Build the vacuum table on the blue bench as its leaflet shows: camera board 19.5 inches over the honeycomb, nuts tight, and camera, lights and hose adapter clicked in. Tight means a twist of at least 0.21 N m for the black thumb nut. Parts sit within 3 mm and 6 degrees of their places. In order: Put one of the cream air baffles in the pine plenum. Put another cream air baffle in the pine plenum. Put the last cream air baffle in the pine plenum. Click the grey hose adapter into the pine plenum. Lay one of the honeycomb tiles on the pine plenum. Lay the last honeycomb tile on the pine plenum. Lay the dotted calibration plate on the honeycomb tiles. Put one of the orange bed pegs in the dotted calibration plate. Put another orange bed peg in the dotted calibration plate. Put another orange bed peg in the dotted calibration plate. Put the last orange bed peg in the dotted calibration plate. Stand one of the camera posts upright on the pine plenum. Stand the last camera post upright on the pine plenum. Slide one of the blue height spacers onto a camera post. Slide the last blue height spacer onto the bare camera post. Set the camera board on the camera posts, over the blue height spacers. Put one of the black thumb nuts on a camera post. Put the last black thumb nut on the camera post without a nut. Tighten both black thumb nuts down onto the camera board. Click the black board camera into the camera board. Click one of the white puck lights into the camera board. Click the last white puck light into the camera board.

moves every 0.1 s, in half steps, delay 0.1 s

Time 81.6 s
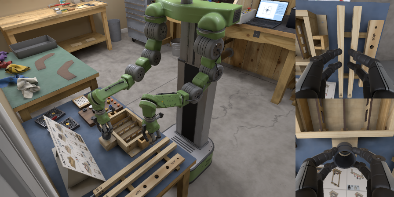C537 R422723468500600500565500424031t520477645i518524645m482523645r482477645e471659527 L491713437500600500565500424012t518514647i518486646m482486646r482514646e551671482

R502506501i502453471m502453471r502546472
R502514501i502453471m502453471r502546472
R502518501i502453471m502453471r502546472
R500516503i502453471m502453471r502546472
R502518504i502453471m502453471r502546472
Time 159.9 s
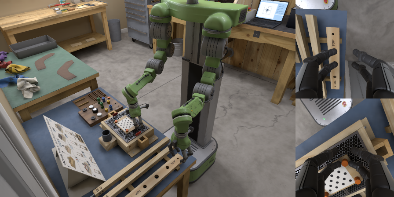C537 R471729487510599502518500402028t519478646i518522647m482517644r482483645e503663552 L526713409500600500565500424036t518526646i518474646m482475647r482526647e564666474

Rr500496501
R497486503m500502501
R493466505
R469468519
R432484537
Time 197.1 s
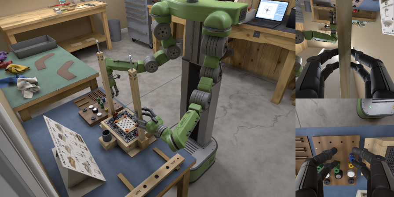C537 R421720559500600500565500424034t519475647i518525646m482525647r482475647e496668571 L478678452433494574426505433021t519518646i518481646m482482646r482519646e561674469

L505504535486500502500
L505502519490500502500
Lm501543473r501457473
hold
hold
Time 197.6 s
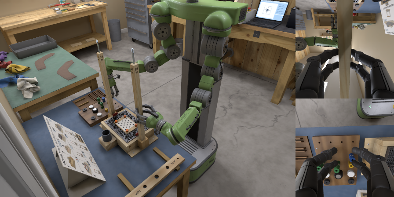C537 R421720559500600500565500424034t519475647i518525646m482525647r482475647e496668571 L478679458433499574426499433021t518518646i518481646m482482646r482519646e563676475

L502510504
L502522510
L502530507
L500534503
L502534501
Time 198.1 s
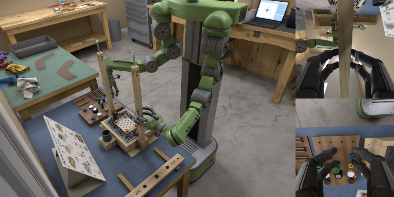C537 R421720559500600500565500424034t519475647i518525646m482525647r482475647e496668571 L478684459433499575426499433021t518518646i518481646m482482646r482519646e563677475

L502530501
L503522500
L502514501
L502508501
hold
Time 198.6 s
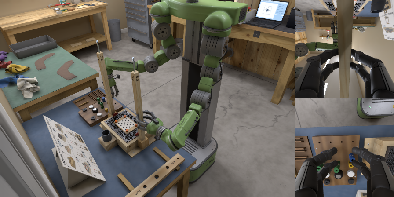C537 R421720559500600500565500424034t519475647i518525646m482525647r482475647e496668571 L478690459433499575425498433021t518518646i518481646m482482646r482519646e563678475

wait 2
Lt500484494i500524490m500524490r500476490
Lt500501500i500501500m500501500r500499500
Li500499500m500499500r500501500
Lt500501500i500499500m500499500r500501500
Lt500501500i500499500m500499500r500501500
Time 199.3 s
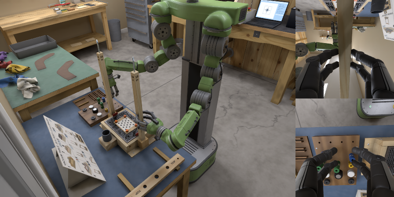C537 R421720559500600500565500424034t519475647i518525646m482525647r482475647e496668571 L478691459433499574426499433025t518520646i518479646m482479647r482521646e563678475

Lt500502500i500498500m500499500r500502500
Lt500506500i500495500m500494500r500506500
Lt500506500i500495500m500494500
Lt500504500r500504500
Lm500498500
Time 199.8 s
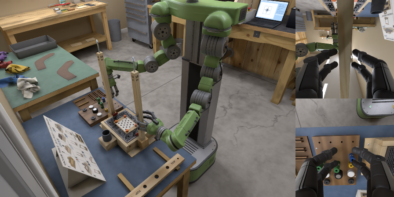C537 R421720559500600500565500424034t519475647i518525646m482525647r482475647e496668571 L478691459433499574426498433036t518526646i518474646m482474647r482526647e563678475

hold
hold
hold
hold
L518498484t500505500i500495500m500495500r500505500
L536500465t500511500i500490500m500490500r500511500
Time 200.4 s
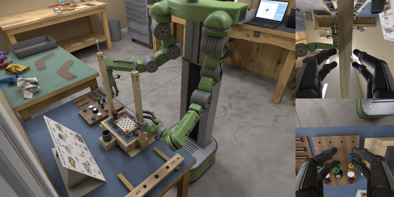C537 R421720559500600500565500424034t519475647i518525646m482525647r482475647e496668571 L478691459433499574426498433038t518527646i518473646m482473647r482527647e563678475

L546500449498496496500t500515500i500486500m500486500r500515500
L548500441493490492500
L538502440484478482500m500493500
L524506445474464472500
L514508450472458465500r500501500
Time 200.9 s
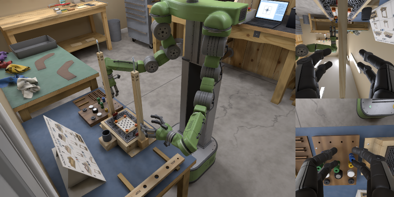C537 R421720559500600500565500424034t519475647i518525646m482525647r482475647e496668571 L488692445427509568432500427066t518542646i518459646m482459647r482541647e567677472

L510508452474456462500
L508508452479454460500
L508508452483454458500
L508508452487454456500
L509508451489454456500
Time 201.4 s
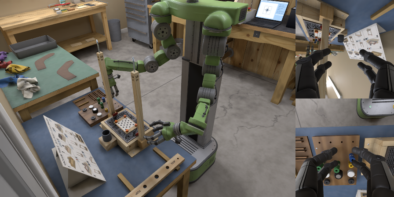C537 R421720559500600500565500424034t519475647i518525646m482525647r482475647e496668571 L491696430418550528467500406068t518542646i518459646m482458647r482542647e572678482

L506506451492454455500
L504506450496454453500
L504508450500454452500
L504510450505454453500
L502510450508456455500
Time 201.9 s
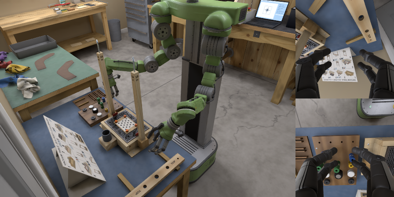C537 R421720559500600500565500424034t519475647i518525646m482525647r482475647e496668571 L493699414443582494510500401068t518542646i518459646m482458647r482542647e568674480

L503516451512456456500
L504536457515458458500
L502556466517460463500
L499574479515468471500
L500586490512476479500
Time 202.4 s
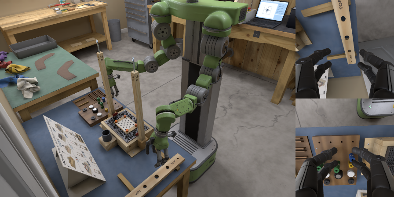C537 R421720559500600500565500424034t519475647i518525646m482525647r482475647e496668571 L495708401482598491549501413068t518542646i518459646m482458647r482542647e553664466

L501588498510482485500
L500582503508486486500
L499566504508488491500
L497546503504492495500
L500524503
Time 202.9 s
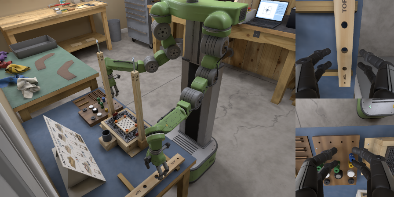C537 R421720559500600500565500424034t519475647i518525646m482525647r482475647e496668571 L495730400499600499564500423068t518542646i518459646m482458647r482542647e546664459

L502506504500500500500
hold
L502498501
L502502501
L500516500
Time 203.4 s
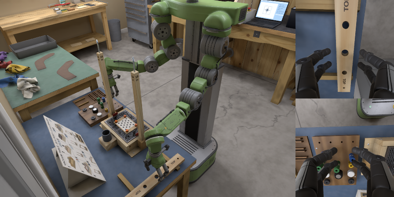C537 R421720559500600500565500424034t519475647i518525646m482525647r482475647e496668571 L495733400500600500565500424068t518542646i518459646m482458647r482542647e545664459

L501530498
L501536498
L502536501
L502530501
L503524503
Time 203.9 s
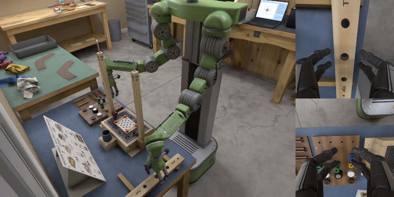C537 R421720559500600500565500424034t519475647i518525646m482525647r482475647e496668571 L495740400500600500564500424068t518542646i518459646m482458647r482542647e545665458

L502512501
hold
hold
hold
Lt500494500i500506500m500506500r500494500
Lt500488500i500511500m500511500r500489500
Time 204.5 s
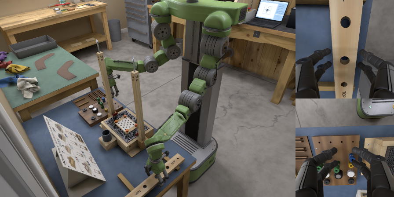C537 R421720559500600500565500424034t519475647i518525646m482525647r482475647e496668571 L495744400500600500564500424068t518542646i518459646m482458647r482542647e544666458

Lt500488500i500511500m500512500r500488500
Lt500490498i500516497m500516497r500484497
Lt500476493i500536488m500535488r500465488
Lt500462484i500552472m500552472r500448473
L502486501t500462483i500552472m500552472
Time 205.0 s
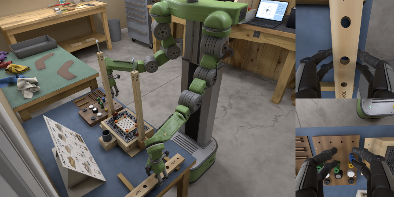C537 R421720559500600500565500424034t519475647i518525646m482525647r482475647e496668571 L495744400500600500564500424048t518532646i518468646m482468646r482532646e544666458

L502466501t500465486i500548476m500548476r500452476
L503444500t501468487i500545479m500545479r500456479
L506426502t501471490i500542482m500542482r500458482
L523420500t500472490i500541483m500540483r500460483
L554428497t500473491i500540484m500539484r500461484
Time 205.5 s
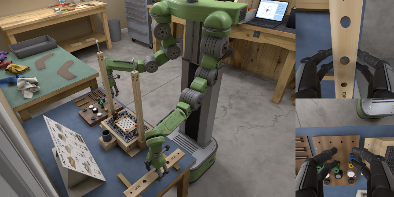C537 R421720559500600500565500424034t519475647i518525646m482525647r482475647e496668571 L496731400500600499564500424047t519531646i518468646m482468646r482532646e546664459

L579450494t500474491i500539485m500538485r500462485
L597476494i500538485r500463485
L606494493m500537485
L609500492
L609500492
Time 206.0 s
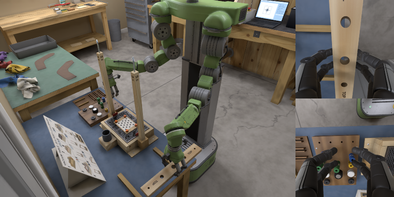C537 R421720559500600500565500424034t519475647i518525646m482525647r482475647e496668571 L520723398499600500564500424047t518531646i518468646m482468646r482532646e558666464

L606500493
L606500493
L607498494
L608498497
L605500500
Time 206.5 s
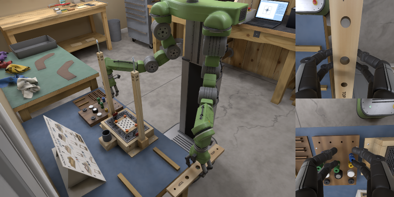C537 R421720559500600500565500424034t519475647i518525646m482525647r482475647e496668571 L549723396499600500564500423047t518531646i518468646m482468646r482532646e570669469

L606500503
L605500507
L596498511
L582498512
L565500511
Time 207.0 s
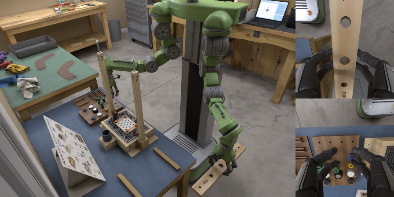C537 R421720559500600500565500424034t519475647i518525646m482525647r482475647e496668571 L574723397499600500564500423047t518531646i518468646m482468646r482532646e578671473

L547498509
L529498505
L513498503
hold
L500498503500498500500
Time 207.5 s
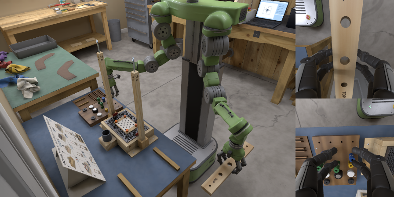C537 R421720559500600500565500424034t519475647i518525646m482525647r482475647e496668571 L585723399500600500564500424047t518531646i518468646m482468646r482532646e581672475

hold
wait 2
L500496500
R502494501e500492500 L500490500e500498500
R502482501e501480498 L500480503e500488500
R500470503e500472500 L500468503e500476500
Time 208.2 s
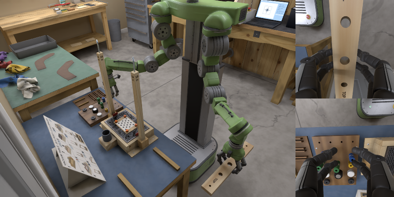C537 R421720559500600500565500424034t519475647i518525646m482525647r482475647e496668571 L585723399500600500565500424047t518531646i518468646m482468646r482532646e581671475

R500460503e498468499 L502458501e500468497
R500458503e498466499 L502458501e500464497
R500462500e498464499 L500460500e500464500
R500468500e500466500 L500466503e500466500
R502466501e500466500 L502464501e500466500
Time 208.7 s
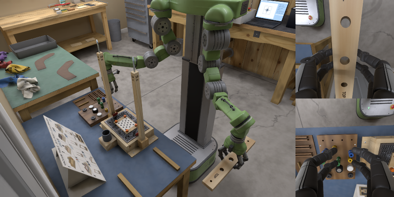C537 R421710559500600500565500424034t519475647i518525646m482525647r482475647e496659571 L585713399500600500565500424047t518531646i518468646m482468646r482532646e581663475

R500464503e500466500 L502462501e500464500
R500464503e500466500 L500462500e500464500
R500464503e500466500 L500464503e500466500
R502468501e500466500 L500466503e500468500
R502468501e500466500 L502466501e500466500
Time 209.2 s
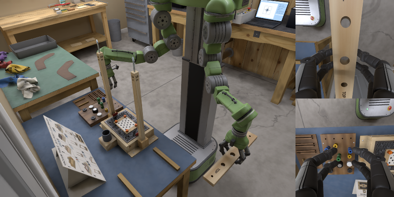C537 R421700559500600500565500424034t519475647i518525646m482525647r482475647e496649571 L585703399500600500565500424047t518531646i518468646m482468646r482532646e581653475

R502466501e500466500 L502464501e500464500
R500464503e500466500 L502462501e500464500
R500464503e500466500 L500464503e500466500
R502466501e500466500 L500464503e500466500
R502466501e500466500 L500462503e500466500
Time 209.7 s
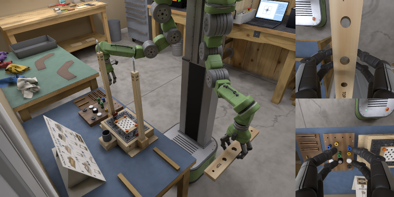C537 R421691559500600500565500424034t519475647i518525646m482525647r482475647e496640571 L585694399500600500565500424047t518531646i518468646m482468646r482532646e581644475

R500466503e498468499 L502464501e500466500
R500466503e498468499 L502466501e500468500
R502468501e500468500 L500468503e500468500
R502468501e500468500 L500466503e500468500
R500468503e500468500 L502466501e500468500
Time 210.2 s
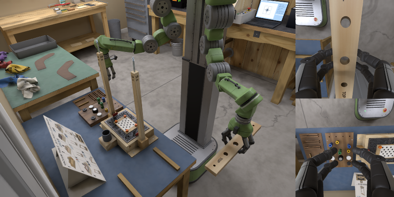C537 R421682559500600500565500424034t519475647i518525646m482525647r482475647e496631571 L585685399500600500565500424047t518531646i518468646m482468646r482532646e581635475

R500472503e500470500 L502470501e500470500
R502480501e500474500 L502478501e499472502
Re501484498 Le499484502
L500496503
hold
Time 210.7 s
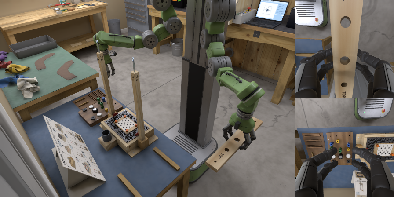C537 R421676559500600500565500424034t519475647i518525646m482525647r482475647e496624571 L585679399500600500565500424047t518531646i518468646m482468646r482532646e581628475

hold
hold
R500498503
B502495500
B506485500
B510475500
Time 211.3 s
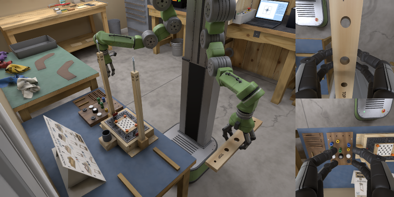C537 R420676559500600500565500424034t519475647i518525646m482525647r482475647e495624571 L585679399499600500565500424047t518531646i518468646m482468646r482532646e580628475

B514465500
B518457499
B520450499
B522445499
B523441499
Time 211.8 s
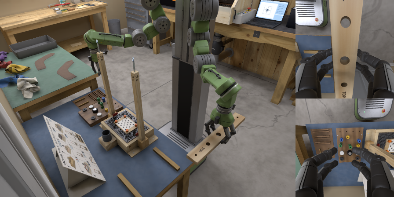C537 R404676568500600500564500424034t519475647i518525646m482525647r482475647e476624581 L568679408500600500565500424047t518531646i518468646m482468646r482532646e561628485

B524440499
B524440500
B524442500
Li501538486m501537486r501463486 B522446499
Li501538486m501537486r501463486 B519452499
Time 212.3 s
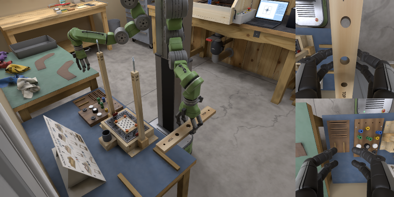C537 R370676586500600500564500423034t519475647i518525646m482525647r482475647e445624598 L534679425500600500565500424047t518531646i518468646m482468646r482532646e530628501

Li501538485m501537486r501463486 B516459500
B513468500
B509477499
B505488500
hold
